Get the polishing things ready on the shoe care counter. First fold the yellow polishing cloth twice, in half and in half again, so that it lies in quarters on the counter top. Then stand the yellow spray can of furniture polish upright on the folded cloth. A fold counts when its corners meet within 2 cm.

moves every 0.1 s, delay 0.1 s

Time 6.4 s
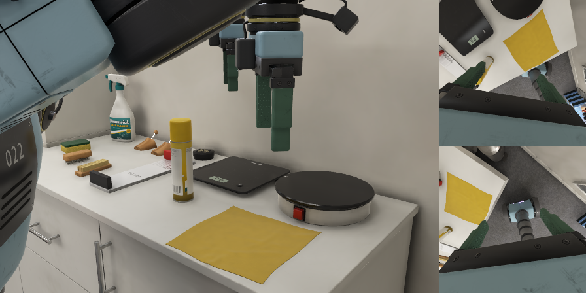C517 R515535376500600500506500400110e489493307 L502531472500600500507500400110e429486484

hold
R500498500 L500498500
R500493500e500493500 L500493500e500493500
R500487500e500486500 L500486500e500486500
R500481500e500481500 L500481500e500481500
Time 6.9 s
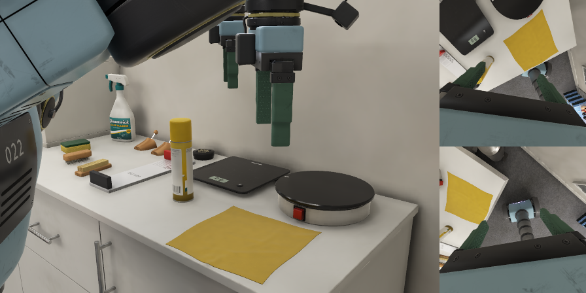C517 R515533376500600500506500400110e489492307 L502529472500600500507500400110e429485484

R500477500e500479500 L500477500e500479499
R500475500e499478501 L500475500e500477499
R500478500e500479500 L500478500e500479499
R500480500e500480500 L500480500e500480500
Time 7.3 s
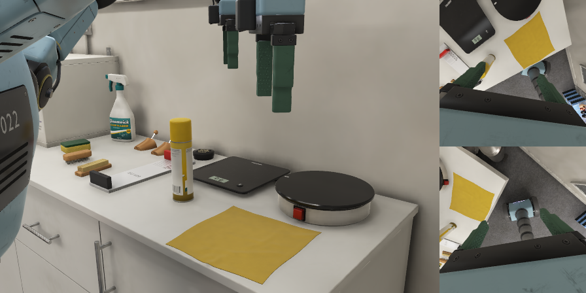C517 R515523375500600500506500400110e489483307 L502519472500600500507500400110e429476483

R500480500e500480500 L500480500e500480500
R500480500e500480500 L500480500e500480500
R500480500e500480500 L500480500e500480500
R500481500e500480500 L500480500e500480500
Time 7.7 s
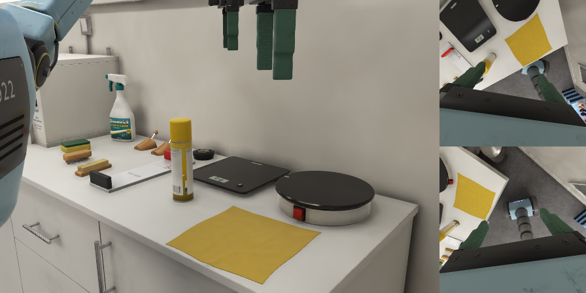C517 R515514375500600500506500400110e489474307 L502510472500600500507500400110e429467483

R500480500e500480500 L500480500e500480500
R500481500e500480500 L500481500e500480500
R500480500e500480500 L500481500e500480500
R500480500e500480500 L500480500e500480500
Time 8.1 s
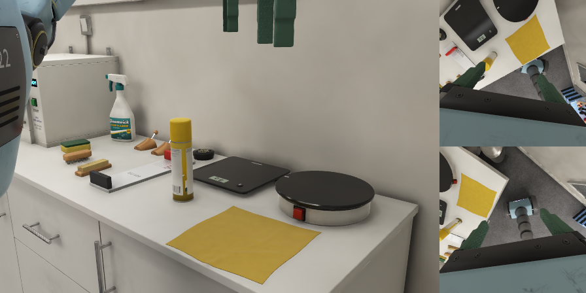C517 R515505375500600500506500400110e489465307 L502501472500600500507500400110e429458483

R500482500e501481500 L500481500e500481501
R500486500e502482499 L500486500e500482502
R500492500e501489499 L500493500e500489502
hold
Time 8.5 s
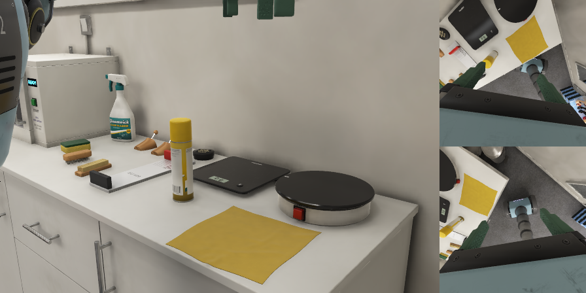C517 R514498376500600500506500400110e489457307 L502494472500600500507500400110e429449484

hold
hold
R500499500
hold
hold
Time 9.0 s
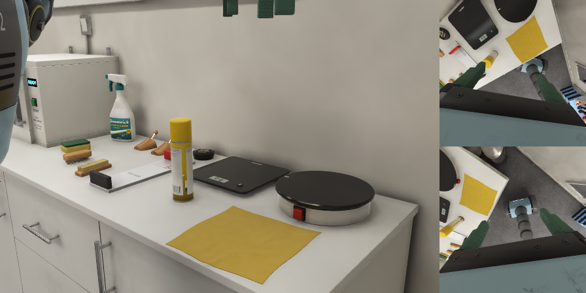C517 R514498375500600500506500400110e489456307 L502494472500600500507500400110e429449484

L499501503
L496502506499500500500
L492504510498501499500e490505506
L489507514497502499500e486507508
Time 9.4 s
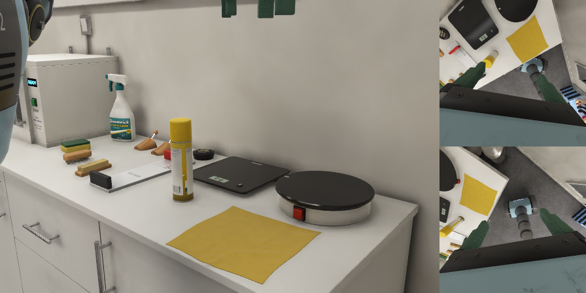C517 R515498375500600500506500400110e489456307 L501494474500600499507499400110e428449485

L487510517496502499500e484511511
L486514518496502499500e482515513
L484519518495504499500e481519514
L483523516493506498500e480524515
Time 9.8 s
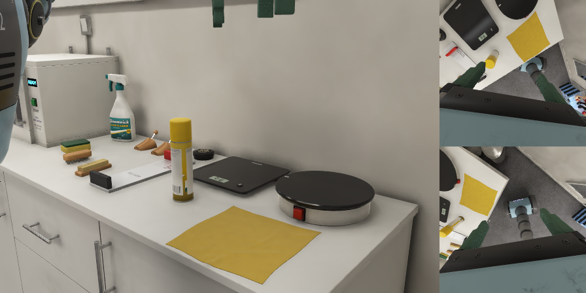C517 R515498375500600500506500400110e489456307 L495500481502600493503493400110e421454489

L483527512492507498500e480530516
L485532507491509498500e483533515
L488537500490512497500e486535513
L492540492489514496500e490541512
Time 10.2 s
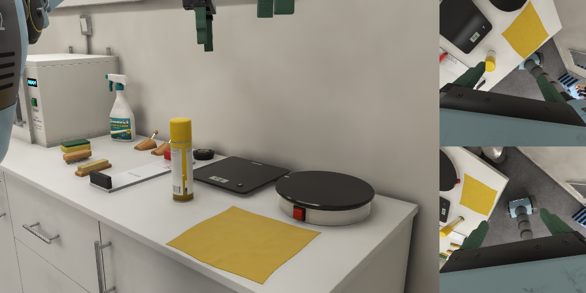C517 R514498376500600500506500400110e489456307 L488513486504598479490480403110e413467496

L495543485490518495500e496544510
L500545481491523494500e503547508
L505547479493528493500e510546504
L509549476496533492500e517544502
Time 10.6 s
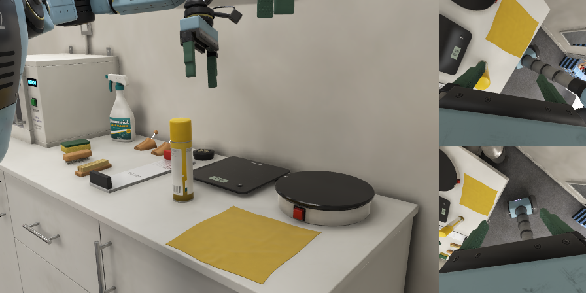C517 R514498376500600500506500400110e489456307 L487532479504593464459468415110e410486501

L510550472498536491500e521542498
L514544467498539489500e526535495
L516540462499541488500e531531492
L517535458500542487500e534527489
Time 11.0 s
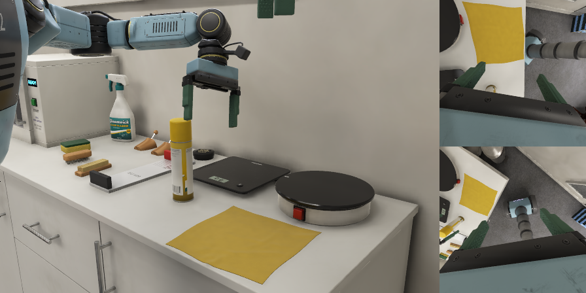C517 R514498376500600500506500400110e489456307 L493553466496592460416475452110e420504500

L517531455501543487500e536522487
L517526455502544488500e539516485
L517520456503544488500e540510483
L516516459504543488500e538505482
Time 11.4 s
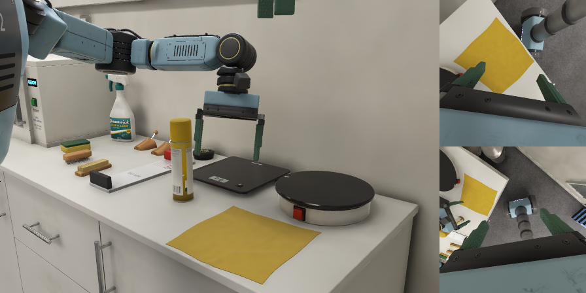C517 R515498376500600500506500400110e489456307 L501565447488594468401493516110e436514494

L514513462505542488500e536502481
L513509466506540489500e534498481
L512506470507537490500e532493481
L511504475507534492500e528492482
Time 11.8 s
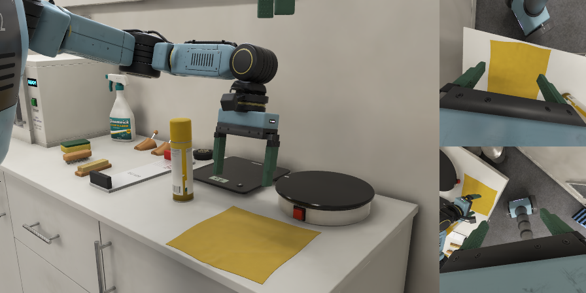C517 R515498375500600500506500400110e489456307 L507571431489598484430504571110e452515486

L510503480507531493500e524492483
L509502484507527494500e520492485
L508500486506523495500e517491487
L507500489505518496500e514491489
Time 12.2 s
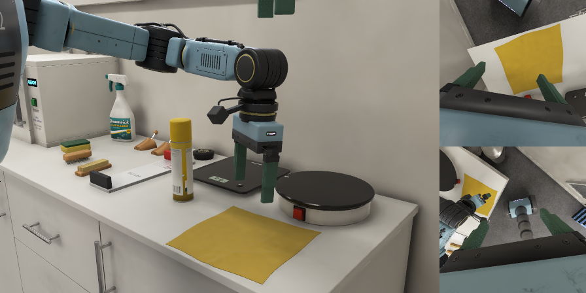C517 R515498376500600500506500400110e489456307 L512572422495600499468499595110e464512479

L505500493504514497500e510493492
L503499496503510498500e506495495
L501499498502505499500
L501500499
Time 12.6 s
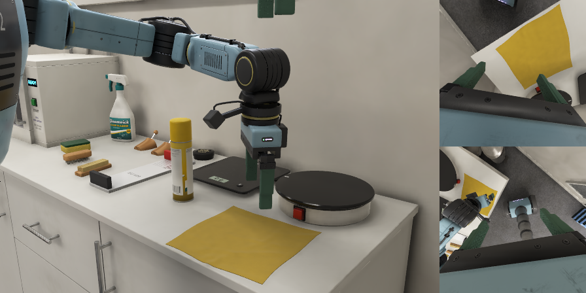C517 R515498375500600500506500400110e489456307 L514572419499600505487495599110e468509475

hold
L500500500
hold
L500501499500500500485
L500509494
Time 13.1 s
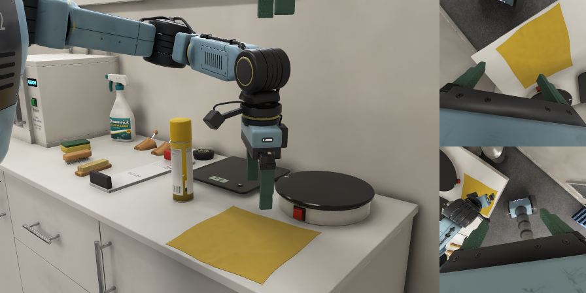C517 R514498376500600500506500400110e489456307 L514572419499600506487494599110e469509474

L500519488500500500460
L501529482500500500470
L501536478500500500460
L501539477500500500464
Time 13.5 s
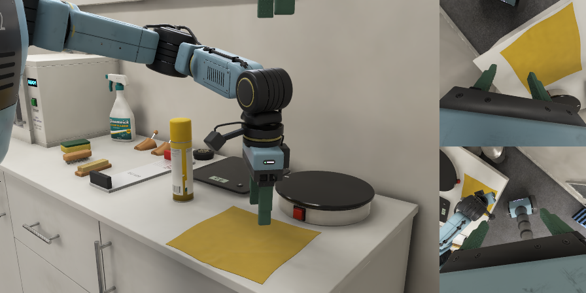C517 R515498376500600500506500400110e489456307 L514581413499600506487494599059e471513470

L500538480499500499477
L500535485
L500531490500500500500
L500525495
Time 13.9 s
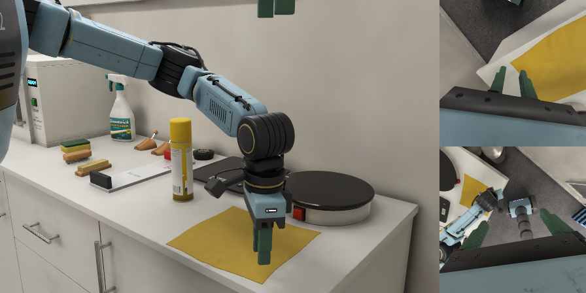C517 R514498376500600500506500400110e489456307 L515598405499600505487495599029e474522462

L500520498
L500511499
hold
hold
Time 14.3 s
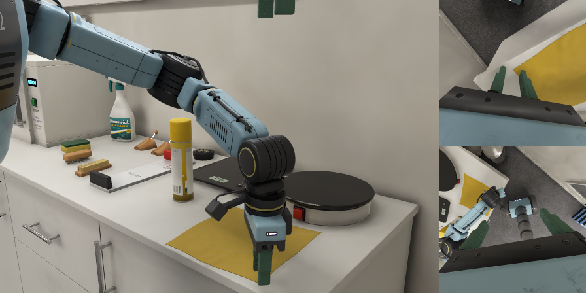C517 R514498376500600500506500400110e489456307 L515605404499600506487494599029e474526459

hold
L500501501
L500506504
L499511506500500499500
L498512505
L498510504
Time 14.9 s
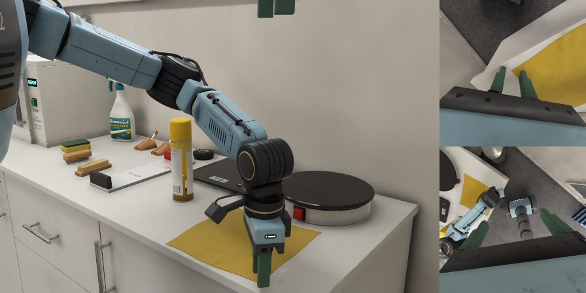C517 R515498375500600500506500400110e489456307 L515607406500600506487494599029e473527459

L499506502
L500505502
L500504502
hold
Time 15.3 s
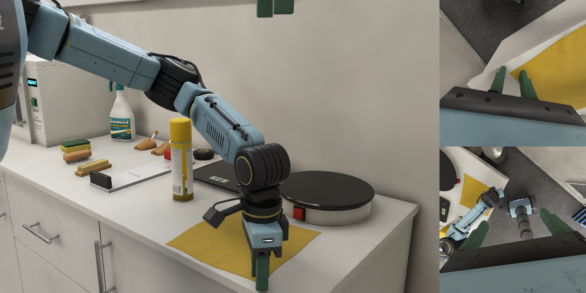C517 R514498375500600500506500400110e489456307 L514609406500600505487495599029e473528460

L500503502
L500502502501500500496
L500502504
L499502506501499500494
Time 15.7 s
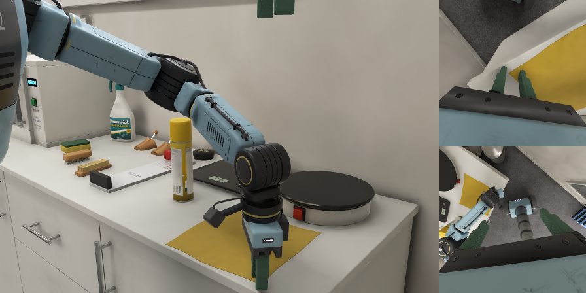C517 R514498375500600500506500400110e489456307 L514609406500600505488495599026e473528460

L499502507
L499502505500500500493
L499502505
L499503503500500500495
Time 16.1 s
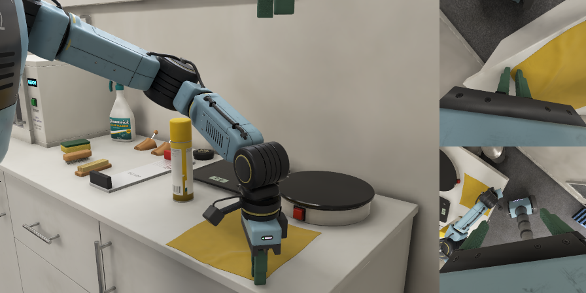C517 R514498375500600500506500400110e489456307 L514609409500600505487495599013e472528461

L499502504
L499502503500500501495
L499503503
L500502503
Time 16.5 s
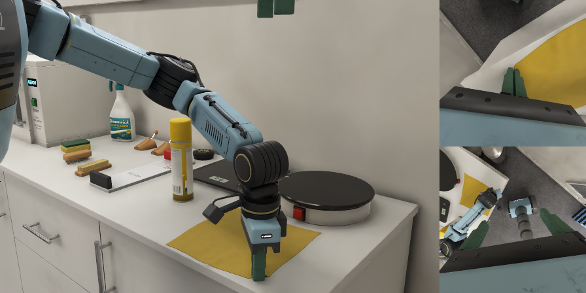C517 R514498375500600500506500400110e489456307 L514609410500600505487495599002e471528462

L500502503501500500500
hold
hold
L500497507499492499500
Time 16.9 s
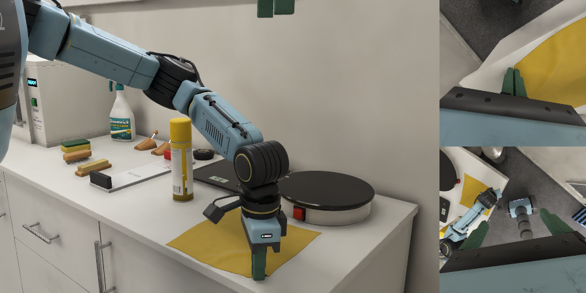C517 R514498375500600500506500400110e489456307 L514609410500600506487494599002e471528462

L500492514498484498500
L501486518497482498500
L501482520498482498500
L500479523498481497500
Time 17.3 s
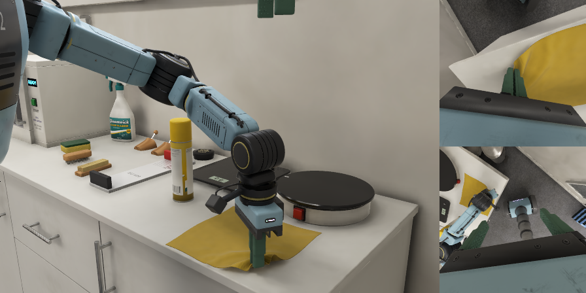C517 R514498376500600500506500400110e489456307 L514604417502600503466498594002e468526468

L498479527498481497500
L494480534498482498500
L490483539498482498500
L485487543498481497500
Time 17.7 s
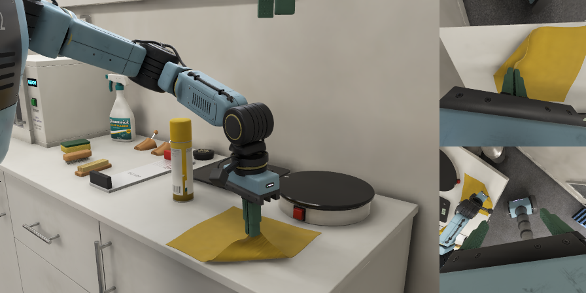C517 R515498376500600500506500400110e489456307 L512595430505600501441503581002e460521478

L480491546498481497500
L474496547498482498500
L470500546497482498500
L466503541498481497500
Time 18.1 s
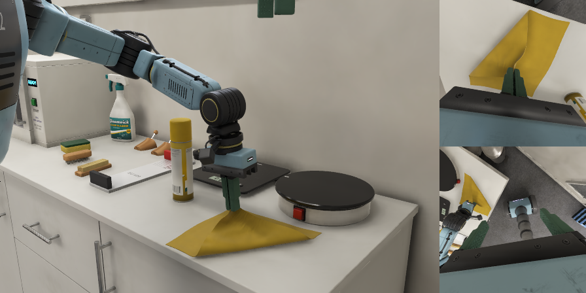C517 R515498376500600500506500400110e489456307 L502592449510600500421508561002e443515491

L462506533498481498500
L460509516498482498500
L461512500498482497500
L467513486498482497500
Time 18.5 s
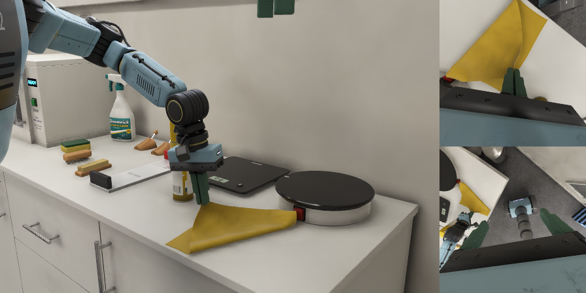C517 R514498376500600500506500400110e489456307 L485595460514599500407513536002e424508499

L475512478497481498500
L483513476497481498500
L489514477498481498500
L493514480498481498500
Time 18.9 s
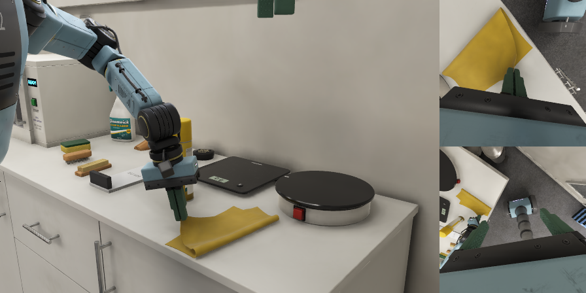C517 R515498375500600500506500400110e489456307 L475601451518598501402518508002e421509499

L496512483498483497500e511513495
L499507490498489498500
hold
hold
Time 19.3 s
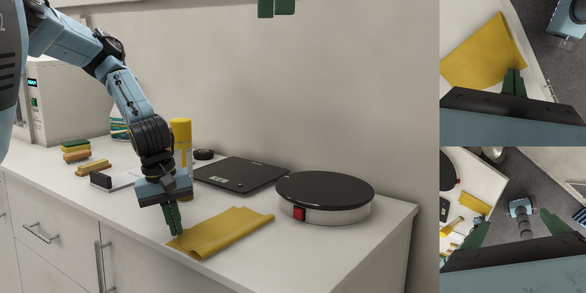C517 R515498375500600500506500400110e489456307 L474605445521598502403521488002e425515497

hold
L498503495
L496506490
L496506490
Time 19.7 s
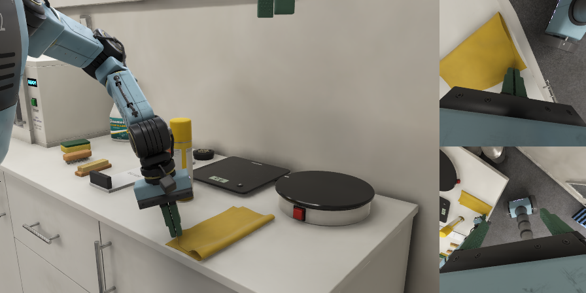C517 R514498375500600500506500400110e489456307 L473606444521598502403521488002e425515497

L497504493501500500524
L498502496
hold
hold
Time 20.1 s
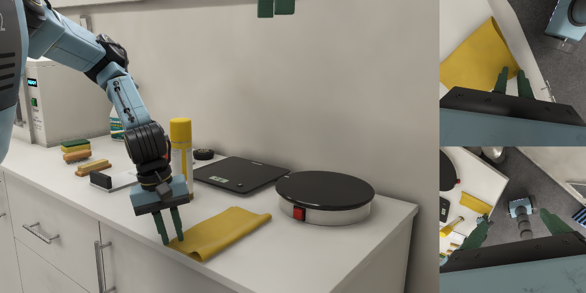C517 R515498375500600500506500400110e489456307 L472608441521598503403521488026e427518496

L499500500499500502500
L494499500499500508500
L489497500499500514500
L484497498498500518500
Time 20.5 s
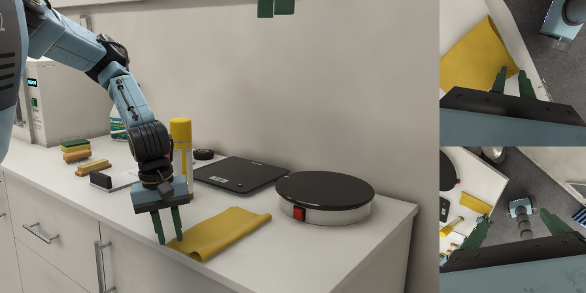C517 R514498376500600500506500400110e489456307 L470607441513599502402513487026e428518496

L483499498498500517500
L489500499499500510500
L496500499499500504500
hold
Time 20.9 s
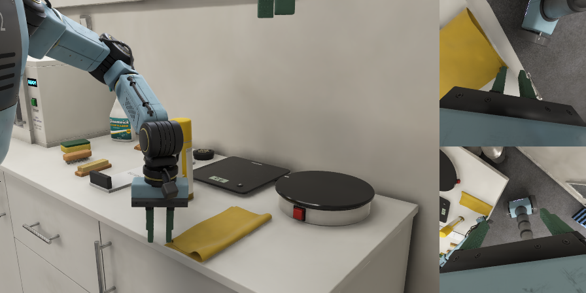C517 R515498376500600500506500400110e489456307 L465607440493600499401493487026e430518495

hold
L501489501
L503478502500499499500
L512475508501495499500
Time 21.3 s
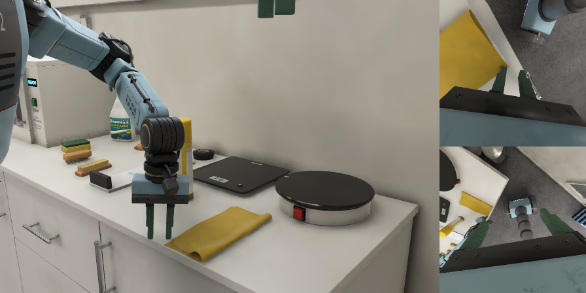C517 R515498376500600500506500400110e489456307 L465603441493600499401493487026e430517495

L522479516501490500500
L531487523500486501500
L536495527500484500503
L538499528500483500500
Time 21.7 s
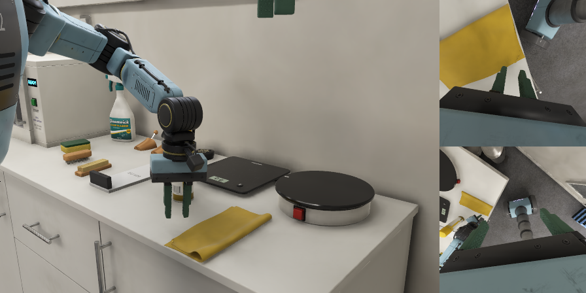C517 R515498375500600500506500400110e489456307 L475596448493600498405493471026e429512497

L539499528500483500500
L539499529500483500500
L539499529500483500500
L539499529501483500500
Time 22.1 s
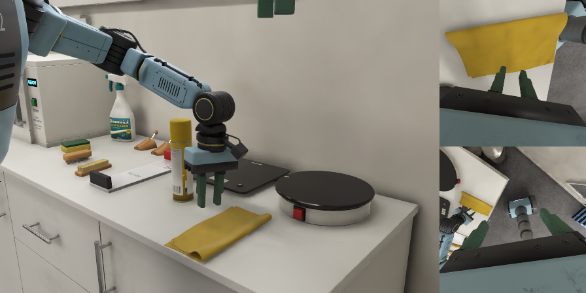C517 R515498375500600500506500400110e489456307 L492595461494600496415493447029e433513495

L538500528501483499503e519503492
L535501526501483499500e520503491
L532504523500484500500
L526510519500488500500
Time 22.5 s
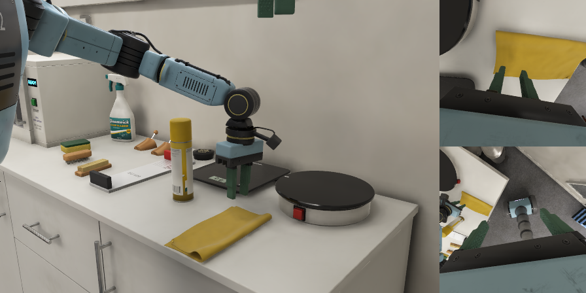C517 R515498375500600500506500400110e489456307 L508595473495600495432493427032e442515492

L520515515501492499500
L512520510501496499500
L506520505
L501513502
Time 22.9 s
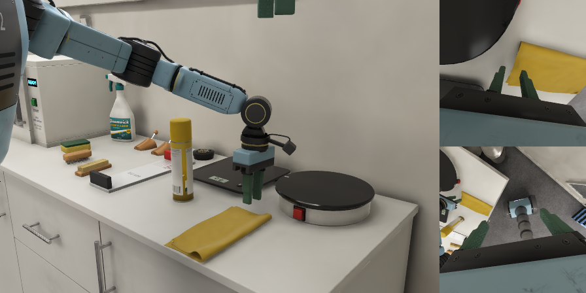C517 R515498375500600500506500400110e489456307 L516602479496600494440493420032e449519487

hold
L500500500
hold
L499499499
L495493494500504500500
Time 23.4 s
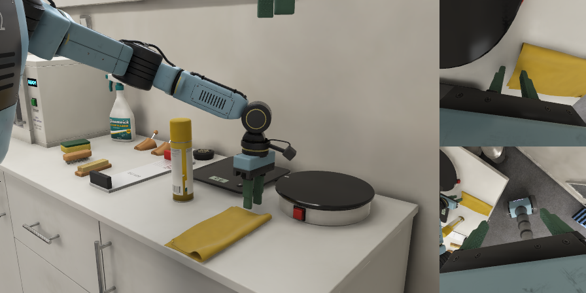C517 R514498375500600500506500400110e489456307 L516605479496600495440493421032e450521486

L488486487500508500496
L481483480500512500500
L476485476500515500495
L472491475500517500500
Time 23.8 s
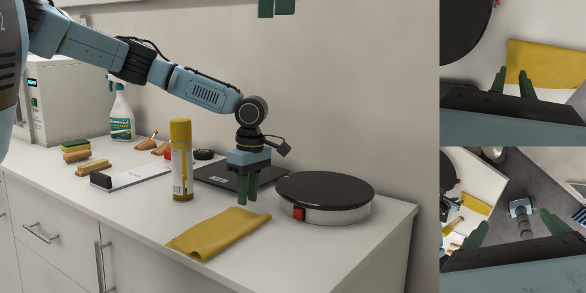C517 R515498376500600500506500400110e489456307 L511600474496600495431494428028e445518489

L471496475500517500495
L470499475500517500500
L470500475499517500494
L470500475499517500500
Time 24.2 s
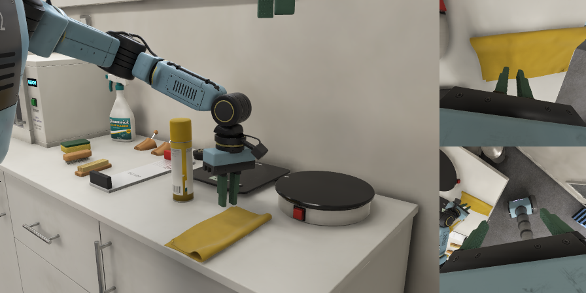C517 R515498376500600500506500400110e489456307 L499597462495600498415495448018e438515493

L470500475500517500497e493495504
L471501476500517500500
L474503478500516500500
L477507480500514500500
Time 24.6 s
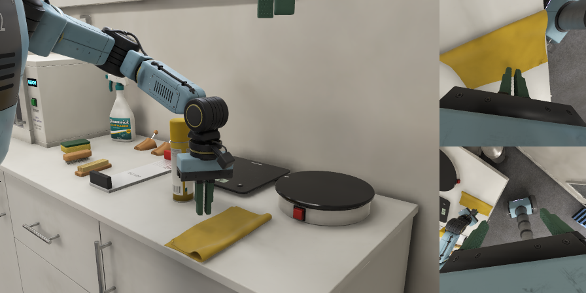C517 R515498375500600500506500400110e489456307 L486597451495600499404495472008e434514495

L480511482500510501500
L485515486500505501500
L490517491500502500503
L495511495500500500503
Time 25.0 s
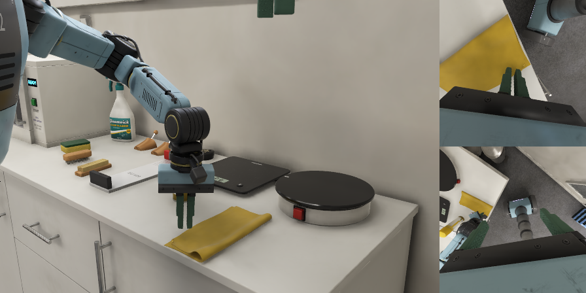C517 R514498375500600500506500400110e489456307 L477602444494600500401495487008e434517494

L499503498500500500503
L500500500500500500496
hold
hold
hold
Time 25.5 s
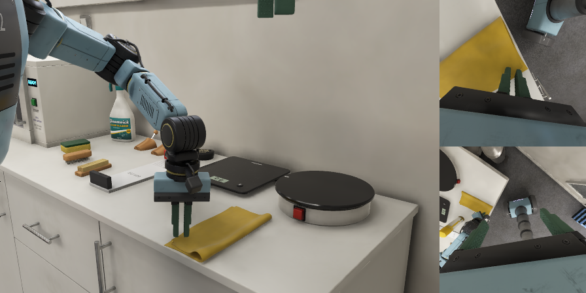C517 R515498375500600500506500400110e489456307 L476605442495600500401495487011e435518494

hold
hold
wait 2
L501503500
L502507501499500500500
